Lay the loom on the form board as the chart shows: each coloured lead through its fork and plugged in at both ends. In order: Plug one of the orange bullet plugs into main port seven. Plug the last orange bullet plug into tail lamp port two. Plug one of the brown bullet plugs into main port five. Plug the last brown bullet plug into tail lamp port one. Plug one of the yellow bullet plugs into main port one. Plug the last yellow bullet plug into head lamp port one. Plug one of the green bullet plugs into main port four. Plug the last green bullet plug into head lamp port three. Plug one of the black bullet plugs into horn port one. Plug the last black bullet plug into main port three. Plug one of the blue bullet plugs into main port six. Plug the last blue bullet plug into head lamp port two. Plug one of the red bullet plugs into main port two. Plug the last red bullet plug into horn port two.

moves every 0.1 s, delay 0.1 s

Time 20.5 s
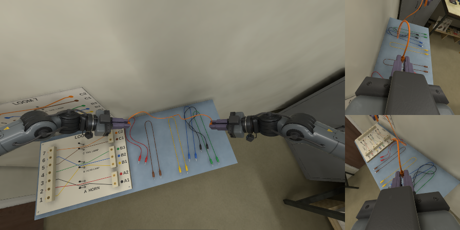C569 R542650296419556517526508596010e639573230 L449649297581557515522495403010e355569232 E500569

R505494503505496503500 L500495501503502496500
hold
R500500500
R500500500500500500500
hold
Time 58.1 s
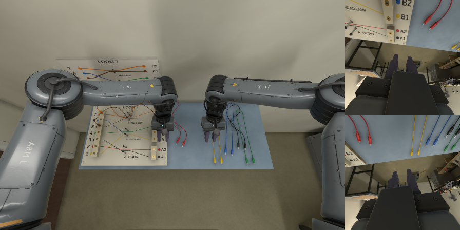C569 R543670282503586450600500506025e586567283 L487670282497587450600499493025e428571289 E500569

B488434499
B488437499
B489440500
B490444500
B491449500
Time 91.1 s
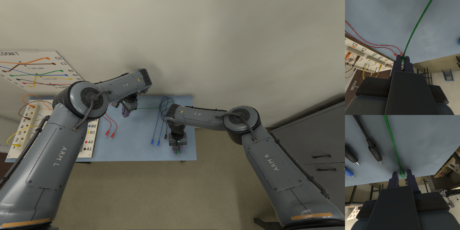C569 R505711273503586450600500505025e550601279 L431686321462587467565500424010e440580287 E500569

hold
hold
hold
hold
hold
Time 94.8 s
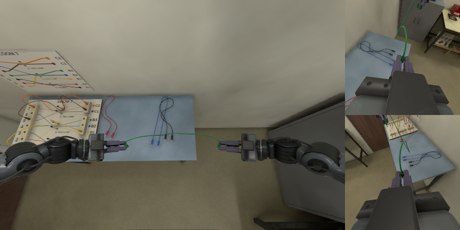C569 R545646271415550516518500598010e643569209 L450646272585550515517500401010e351569210 E500569

B502514500
B503520500
B503526500
B504532500
B505538500
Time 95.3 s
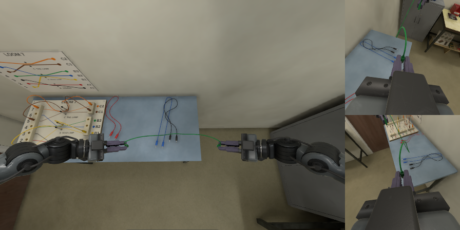C569 R545646271415550516518500598010e642569209 L450646272585550515517500401010e349569210 E500569

B506543500
B506548501
B507553501
B508557500
B508560500
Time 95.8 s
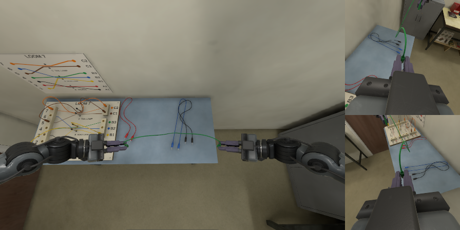C569 R545646271415550516518500598010e640569209 L450646272585550515517500401010e348569211 E500569

B508563500
B509566500
B509568501
B509569501
B509570500
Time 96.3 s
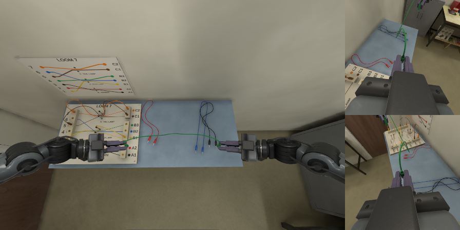C569 R545646271415550516518500598010e643569208 L450646272585550515517500401010e351569210 E500569

B509571500
B509571500
B509570501
B509568501
R500500500 B509566500
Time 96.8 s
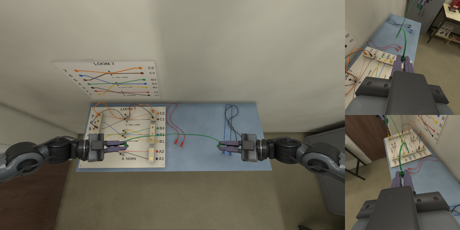C569 R545646271415550516518500598010e643569209 L450646272585550515517500401010e351569210 E500569

B509564500
B508562500
B508558500
B507554500
B506549501
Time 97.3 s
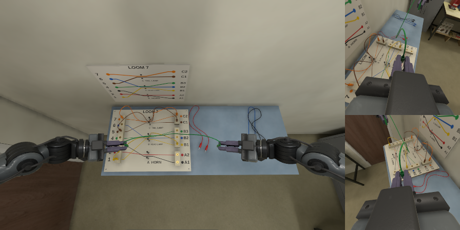C569 R545646271415550516518500598010e644569209 L450646272585550515517500401010e351569210 E500569

B506544501
B506539500
L501500500 B505534500
B503528500
B502522500
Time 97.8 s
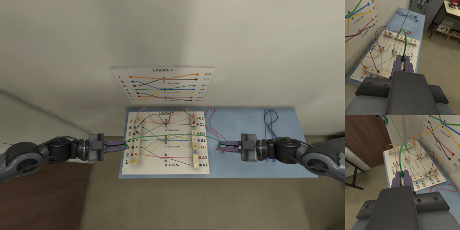C569 R545646271415550516518500598010e643569209 L450646272585550515517500401010e351569210 E500569

B502516500
B502509500
hold
hold
hold
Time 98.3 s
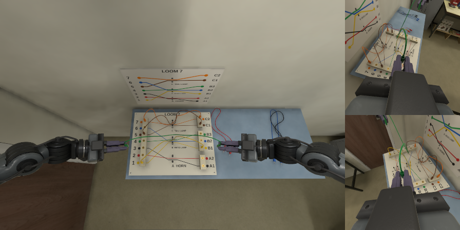C569 R545646271415550516518500598010e644569209 L450646272585550515517500401010e351569210 E500569

hold
hold
R500503500 L500503500
R500507499 L500507499
R499512499 L499512499
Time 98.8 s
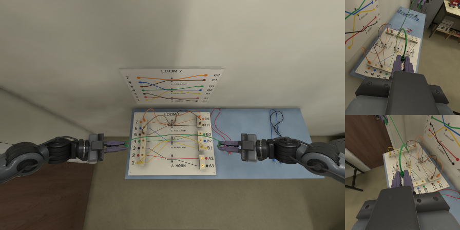C569 R545646271415550516518500598010e643569209 L450646272585550515517500401010e351569211 E500569

R499518499 L499518499
R500525498 L499525499
R499531498 L499531498
R499536498 L499536498
R500539499 L499539499e506517520
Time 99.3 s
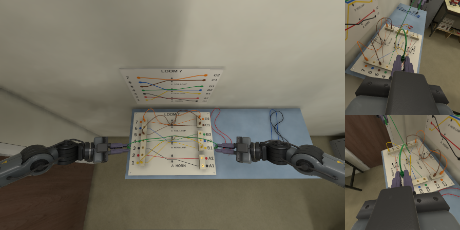C569 R545656270415550515518500598010e642572216 L450656271586550514517500401010e352571218 E500569

R500540500 L500540499
R500540501 L500540500
R500536508 L500535508
R499528518 L500529514
R499518530 L501518520
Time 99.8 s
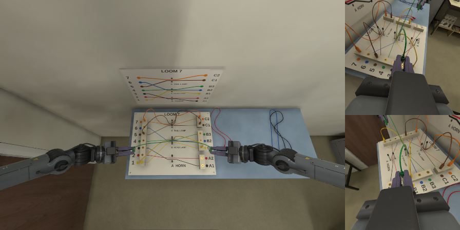C569 R545680271414550515518500598010e637582230 L449680272586550514517500401010e357582230 E500569

R499509538 L501509522
R499505542 L501505523
R497505542 L502504523
R492507534 L507506520
R488508523 L512508517
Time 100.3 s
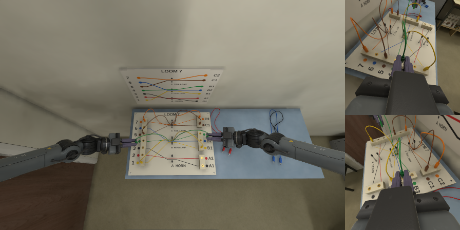C569 R544686292415550515518500598010e630588242 L450686284586550515517500401010e361588238 E500569

R488507511 L513508509e509507514
R491505504 L510506502
R495503500 L505502500
hold
hold
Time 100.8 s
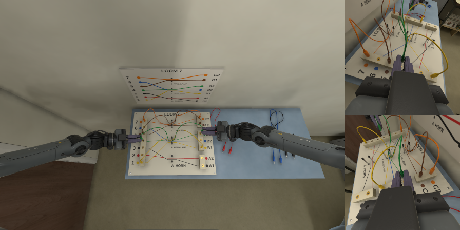C569 R539689298415550515518500598010e625592247 L455689288585550515517500401010e365591244 E500569

R500507499 L500508500
R500514499500499500500 L501515500
R500515499 L501515500500499500500
R500512500 L500511500
R500509500 L499509500
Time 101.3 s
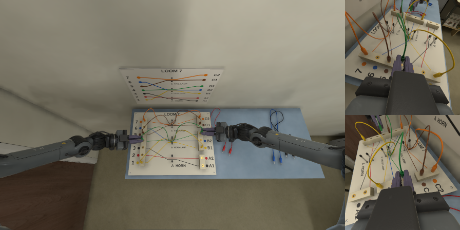C569 R539693298415550515517500599010e623595248 L456693288586550515517500401010e367594245 E500569

R500506500 L500506500
L500503500
hold
hold
R501505499 L500505500
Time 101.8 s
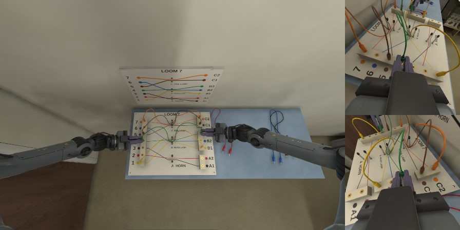C569 R539696298414550515517500599010e622597249 L456696288585550515518500402010e368596245 E500569

R501509499 L500509500
R501511499 L500511500
R502510499e495503504 L499511500
R502510499
hold
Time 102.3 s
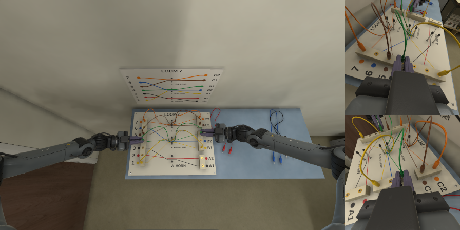C569 R539698298414548515517500599010e621599249 L456698288586548515517500401010e370598245 E500569

hold
R501502499 L499502500
R500499499 L500500500
hold
R500500500
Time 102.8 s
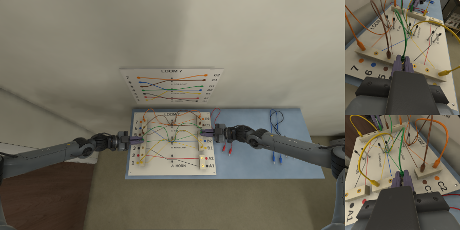C569 R539699298415550515517500599010e621599250 L456699288586549515518500402010e369598245 E500569

L500501500
hold
hold
R500501499500500500512 L500501500500500501512
hold
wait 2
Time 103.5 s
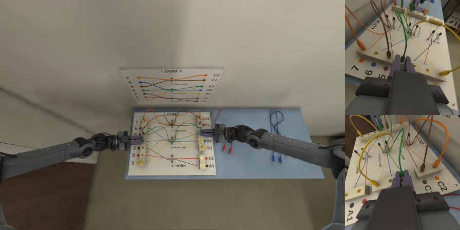C569 R539699298415550515517500599012e621599250 L456699288585550515518500402022e369598245 E500569

R500500500
hold
R503498501 L498498500
R507495500 L493495500
R512489500499501500500 L488490500
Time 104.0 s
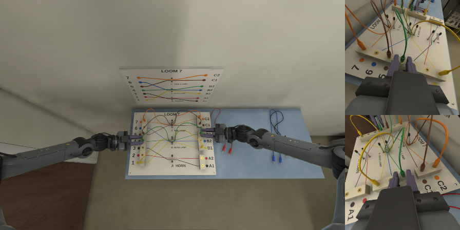C569 R539699298415550515517500599022e621598250 L455699288585550515518500402022e369597245 E500569

R517483500498501499500 L483484500499499501500
R516474500495503496500 L484475500496497504500
R509463498491508491500 L490464499491493508500
R502458496487511488500 L496459500487490512500e483465486
R496461495484513486500 L499460499485489514500e488467491
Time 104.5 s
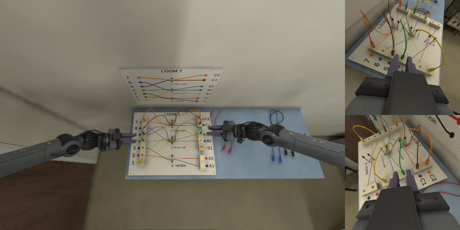C569 R546684297421559517527508596022e630587244 L448685288579559517526493404022e361586239 E500569

R490469495483514484500 L500467499484488516500
R484479493482514484500e494483516 L499478499483487517500
R479488492482514484500e484488530 L498488499483486517500
R476495493482514484500e475492540 L499495499483486517500
R474500493482515484500 L499499498482487517500
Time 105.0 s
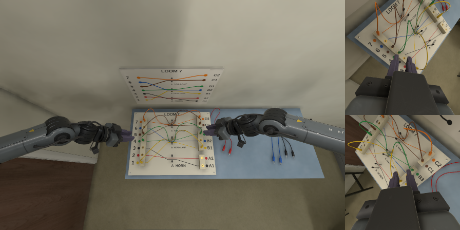C569 R540672294444582512553524581022e630575247 L447672287556582512550478417022e359574239 E500569

R473501492482515484500 L499500498482487517500
R472501491482514484503 L498501498482486517503
R473500491482514483500 L499501497482486517500
R473499491482515483500 L500500497483486517500
R473499490482515484500 L500500497483487517500
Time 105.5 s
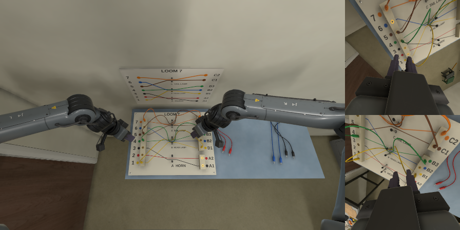C569 R524671289475596491583526550022e608573272 L446671286523597490579475445025e371571258 E500569

R472499489482515484500e440502527 L500499496482487517500
R472499489482515484500e439502522 L500498496482486517500
R472498490483514484500 L500498496483487517500e542493530
R474498490483514485500e442502511 L500499495484488516500e544486528
R478498492486512488500e451496506 L500498497487489513500e537485521
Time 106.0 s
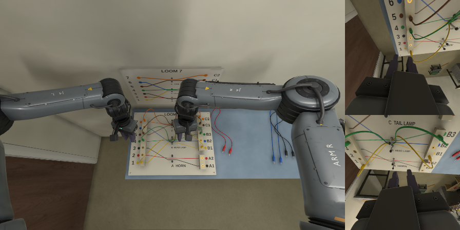C569 R508670283498592462598510517025e575574286 L446671283498592462596491473025e391569276 E500569

R485498495491508492500e464492504 L501498498491492509500
R491499496495504495500e478493501 L501499498495496505500
L500500499
hold
hold
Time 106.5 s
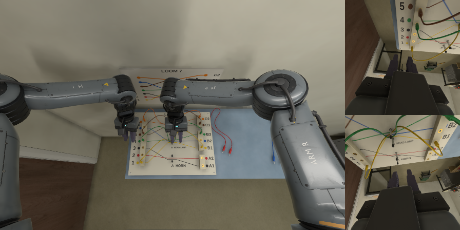C569 R503670281503587450600500506025e558572288 L446670283492586450599500484025e403566282 E500569

hold
hold
hold
B500496500
B500490500
B500484500
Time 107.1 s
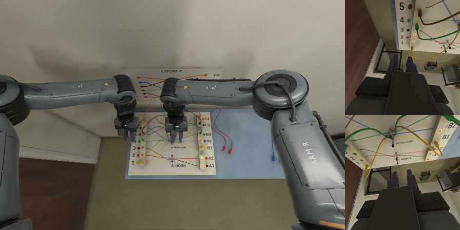C569 R502670281503587450600500506025e558572288 L446670283492587451599500484025e403566282 E500569

B500478500
L501500500 B500471500
B499465500
B499460500
B500454500
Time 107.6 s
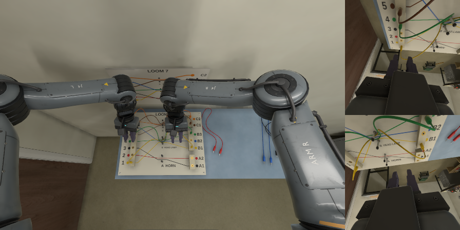C569 R503670281503587450600500506025e556572288 L446670283492587451599500484025e401566282 E500569

B500449500
B500445500
B499441500
B499438500
B499435500
